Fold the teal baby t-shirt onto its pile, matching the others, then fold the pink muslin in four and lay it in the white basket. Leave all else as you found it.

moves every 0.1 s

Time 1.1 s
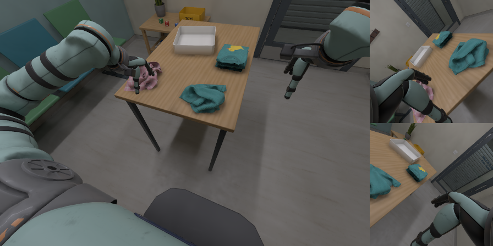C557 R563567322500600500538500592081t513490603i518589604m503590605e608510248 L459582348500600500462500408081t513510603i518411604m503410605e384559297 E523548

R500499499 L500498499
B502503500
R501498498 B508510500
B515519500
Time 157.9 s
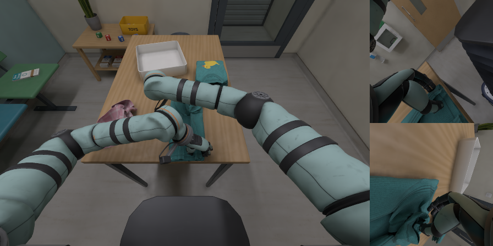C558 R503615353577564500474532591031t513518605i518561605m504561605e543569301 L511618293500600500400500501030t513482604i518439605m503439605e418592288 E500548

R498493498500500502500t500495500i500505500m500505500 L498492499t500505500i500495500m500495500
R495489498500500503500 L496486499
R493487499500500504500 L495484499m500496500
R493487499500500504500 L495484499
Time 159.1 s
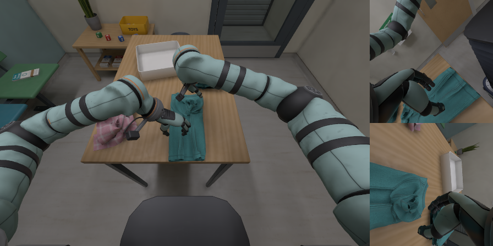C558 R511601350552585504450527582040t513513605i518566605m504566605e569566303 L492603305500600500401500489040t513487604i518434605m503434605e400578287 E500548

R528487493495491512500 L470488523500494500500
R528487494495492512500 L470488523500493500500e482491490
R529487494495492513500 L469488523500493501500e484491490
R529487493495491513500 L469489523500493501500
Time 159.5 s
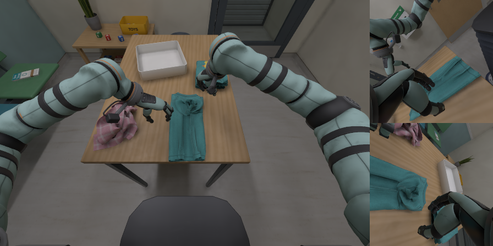C558 R524596347532595504433519572040t513513605i518566605m504566605e587568298 L476597317500600500403500478040t513487604i518434605m503434605e392574283 E500548

R528487493496491513500 L470488523501494501500
R528487493496491513500 L470488523501494501500
R528487494495491512500 L470488523500493500500
R527488495495492512500 L472489521500494500500
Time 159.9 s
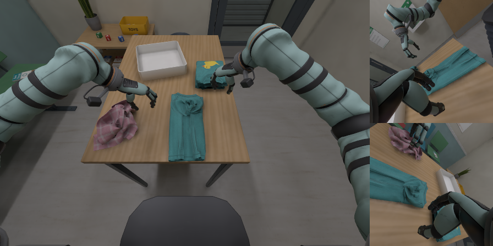C558 R534591345515599502422511562040t513513605i518566605m504566605e601570289 L465593326500600500405500469040t513487604i518434605m503434605e386568279 E500548

R517492497497495508500 L482493513500496501500
R506497498
hold
L500498499501500500500
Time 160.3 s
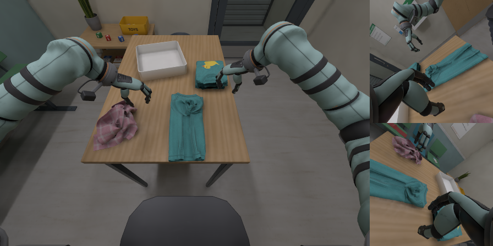C558 R538590344508600500419507558040t513513605i518566605m504566605e605570286 L460592330500600500406499466040t513487604i518434605m503434605e384566278 E500548

hold
hold
hold
R490503500501506501500t500495500i500505500m500505500e491507505
R479507502501513501500t500494500i500506500m500506500e485510508
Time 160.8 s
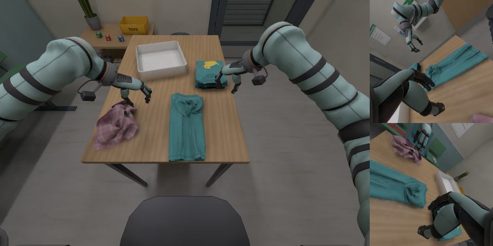C558 R536590344508600500421506561042t513512605i518566605m504567605e603571287 L460592330500600500406500466040t513487604i518434605m503434605e384566278 E500548

R475509503501515501500 L500499499
R475509503501515502500
R476509502501515502500
R476508502501515502500
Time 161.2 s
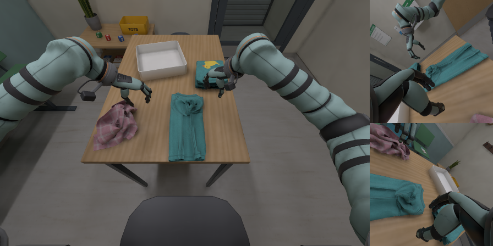C558 R525595346506600499437504578052t513507605i518571605m504572605e596574291 L460592330500600500406500466040t513487604i518434605m503434605e384566278 E500548

R476509502501515502500
R476509502501515502500
R476508503502515502500
R477509502502515502500
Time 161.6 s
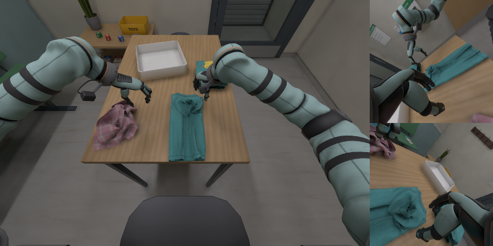C558 R514600347503600499457502590052t513507605i518571605m504572605e587576294 L460592330500600500406500466040t513487604i518434605m503434605e384566278 E500548

R477509502501515502500
R478509502501514502500
R486511501501509501500
R494514500
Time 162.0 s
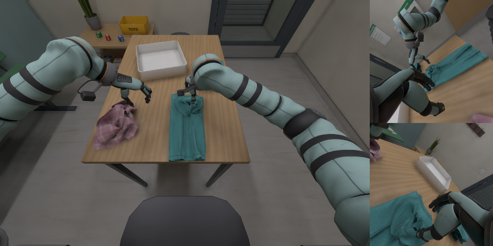C558 R506604349500600500474500597052t513507605i518571605m504572605e578579297 L460592330500600500406500466040t513487604i518434605m503434605e384566278 E500548

R498515499
R500515499
R500515499
R499514499
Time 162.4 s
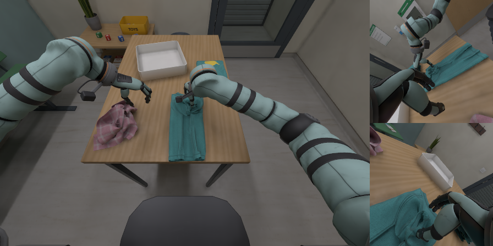C558 R504612349501600500475500597052t513507605i518571605m504572605e577583295 L460592330500600500406500466040t513487604i518434605m503434605e384566278 E500548

R499508499
hold
hold
hold
Rt500506500i500494500m500495500
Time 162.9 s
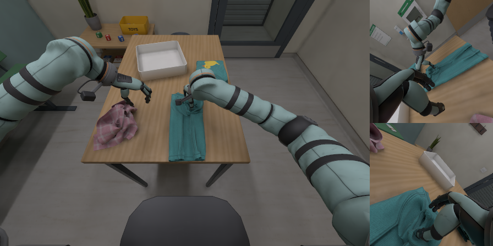C558 R504614349501600500475500597052t513507605i518571605m504572605e576584294 L460592330500600500406500466040t513487604i518434605m503434605e384566278 E500548

hold
Ri500494500m500495500
Rt500504500i500495500m500495500
Rt500504500i500495500m500495500
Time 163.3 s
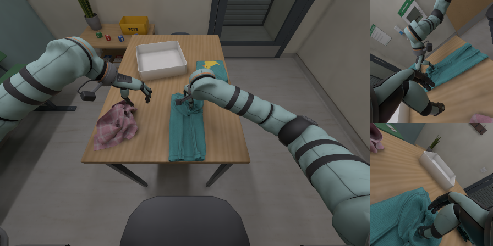C558 R504614349501600500475500597040t513513605i518565605m504566605e577584294 L460592330500600500406500466040t513487604i518434605m503434605e384566278 E500548

Rt500504500m500495500
Rt500504500i500496500m500495500
Rt500504500i500496500m500495500
Rt500504500i500496500m500495500
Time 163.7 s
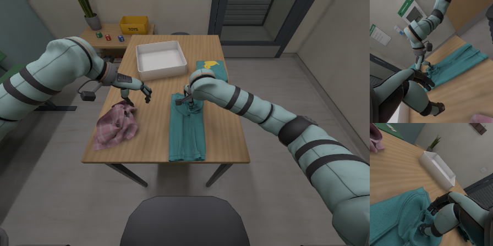C558 R504614349501600500475500597030t513517605i518559605m504560605e577584294 L460592330500600500406500466040t513487604i518434605m503434605e384566278 E500548

Rt500505500i500496500m500495500
Rt500505500i500496500m500495500
Rt500505500i500496500m500495500
Rt500505500i500496500m500495500
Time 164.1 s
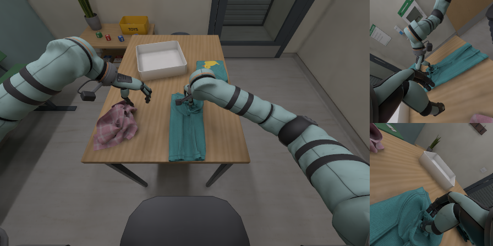C558 R504614349501600500475500597018t513523605i518554605m504553605e577584294 L460592330500600500406500466040t513487604i518434605m503434605e384566278 E500548

Rt500505500i500496500m500495500
Rt500505500i500496500m500495500
Rt500505500i500496500m500495500
Rt500505500i500496500m500495500
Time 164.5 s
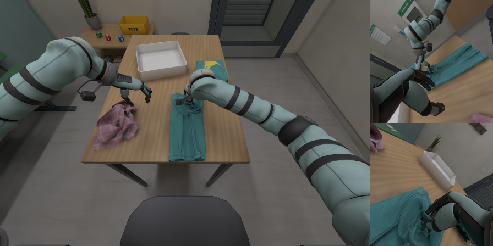C558 R504614349501600500475500597008t513528605i518550605m504548605e577584294 L460592330500600500406500466040t513487604i518434605m503434605e384566278 E500548

Rt500505500i500496500m500495500
Rt500506500i500496500m500495500
Rt500506500i500495500m500495500
Rt499506500i500495500m500494500
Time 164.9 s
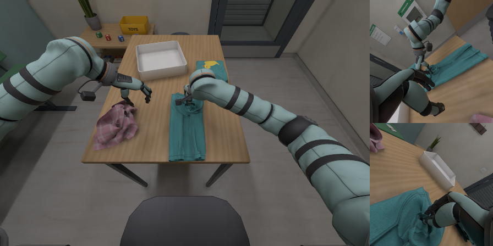C558 R504614349501600500475500597000t513533606i518546606m504543606e577584294 L460592330500600500406500466040t513487604i518434605m503434605e384566278 E500548

Rt499508499i500494499
Rt500505498i500493498
Rt500513496i499492497m500494497
Rt502527489i497484493m501489494
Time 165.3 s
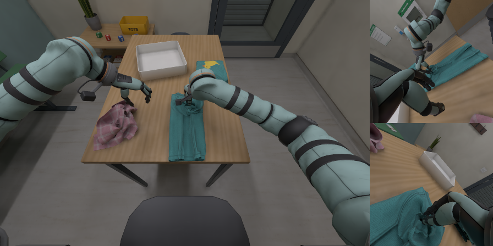C558 R504614349501600500475500597000t513532606i519544606m503541607e577584294 L460592330500600500406500466040t513487604i518434605m503434605e384566278 E500548

Rt504540480i496477488m501486491
Rt505543477i495474486m502486491
Rt505540477i494475486
hold
Ri495474485
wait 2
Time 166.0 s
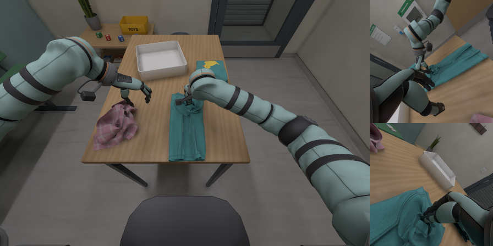C558 R504614349501600500475500597000t512536605i519544606m503540606e577584294 L460592330500600500406500466040t513487604i518434605m503434605e384566278 E500548

hold
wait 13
R497498499500500497500
R493496499500500493500
R491495499500500491500
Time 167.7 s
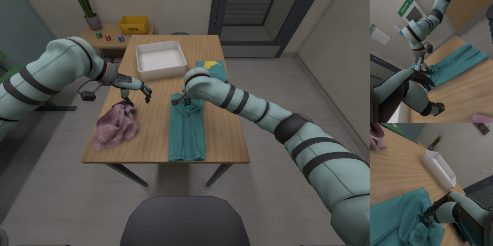C558 R502614349507600500475502597000t513536605i519545606m503540606e573583296 L460592330500600500406500466040t513487604i518434605m503434605e384566278 E500548

R490496499500500491500
R490499499500500490500
R491500499500500489500
R491502499500500489500i495473485
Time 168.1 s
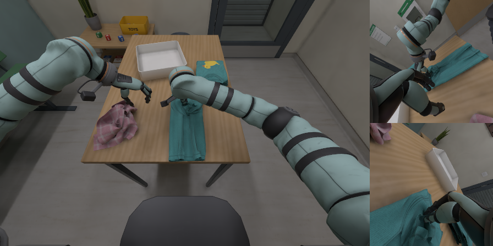C558 R499614349521598500476506597000t513536605i519545606m503539606e564580299 L460592330500600500406500466040t513487604i518434605m503434605e384566278 E500548

R491502499500500490500
R490502498501500490500
R491502498501500490500
R495501499500500494500
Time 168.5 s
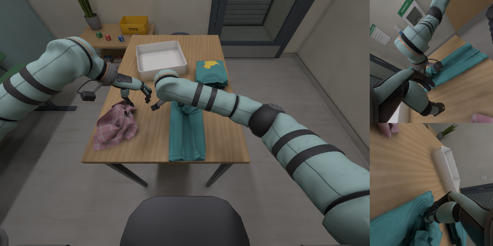C558 R495616349537593500477509597000t513536605i519545606m503539606e555578300 L460592330500600500406500466040t513487604i518434605m503434605e385566278 E500548

hold
hold
hold
hold
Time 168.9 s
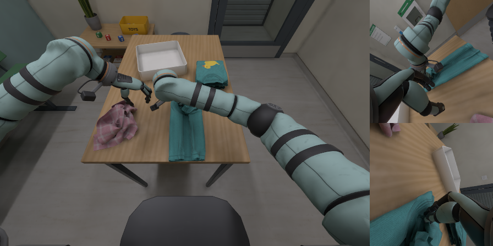C558 R495616349537593500477510597000t513537605i519545606m503539606e554578300 L460592330500600500406500466040t513487604i518434605m503434605e384566278 E500548

hold
R498500499500500498500
R495503499500500497500
R494504499500500497500
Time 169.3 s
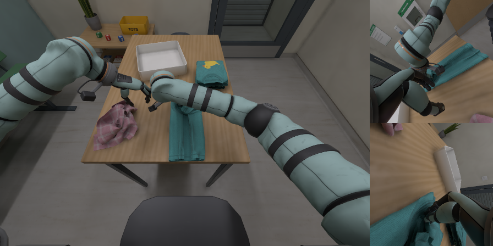C558 R493617349540592499477511597000t513537605i519545606m503539606e551577300 L460592330500600500406500466040t513487604i518434605m503434605e385566278 E500548

R494504499500500497500
hold
R500499499
hold
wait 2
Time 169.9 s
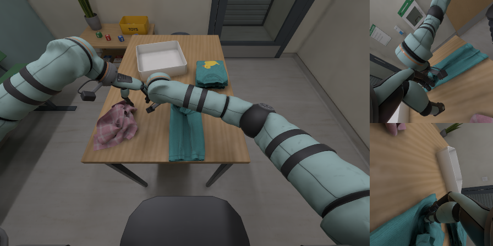C558 R492618349542591499478511597000t513537605i519545606m503539606e548577299 L460592330500600500406500466040t513487604i518434605m503434605e385566278 E500548

Rt505538478i495473485
Rt503527487i497482491m501495495
Rt500502497i498501499m500509499
Rt500485499i499510499m500516500
Rt500482499i499514498m500520500
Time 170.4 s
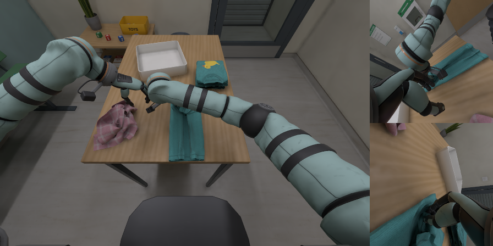C558 R492618349542591499478511597000t514535604i518549606m503547605e548577299 L460592330500600500406500466040t513487604i518434605m503434605e385566278 E500548

Rt499479499i499514498m500517499
Rt499490500i500507500m500507500
Rt499497500m500501500
Ri500499501
Rt500501500
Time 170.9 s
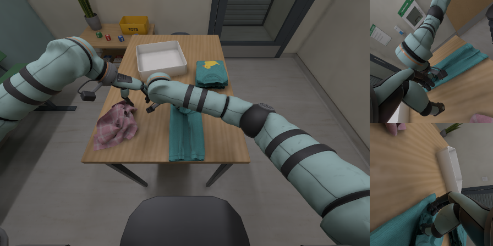C558 R492618349542591499478511597030t512518604i518561605m503560605e548577299 L460592330500600500406500466040t513487604i518434605m503434605e385566278 E500548

Ri500499500m500499500
hold
hold
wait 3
R499493499t500494500i500506500m500506500
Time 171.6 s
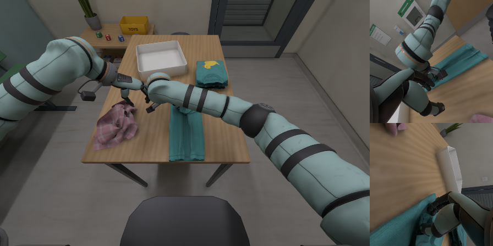C558 R492618349542591499478511597029t512519604i518560605m503560605e548577299 L460592330500600500406500466040t513487604i518434605m503434605e385566278 E500548

R496488499t500492500i500508500m500508500
R495486499
R495485498
R496485498
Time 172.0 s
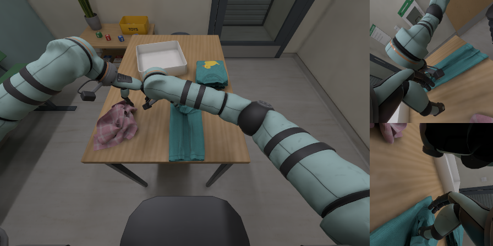C558 R490613350542591499478511597043t512511604i518567605m503567605e546575300 L460592330500600500406500466040t513487604i518434605m503434605e385566278 E500548

R498486499500499501500
R511487500499493503500
R526488500498487506500
R533489501497484508500
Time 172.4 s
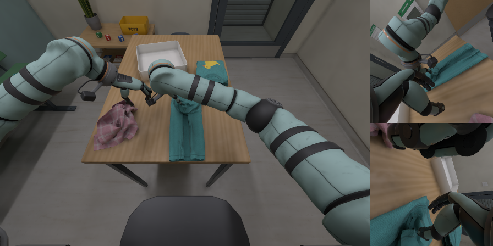C558 R492609350539592501470511595044t512511604i518568605m503567605e555575301 L461592330500600500406500466040t513487604i518434605m503434605e385566278 E500548

R534489501496484508500
R533489501496484507500
R533490501496484507500
R533490501496484508500
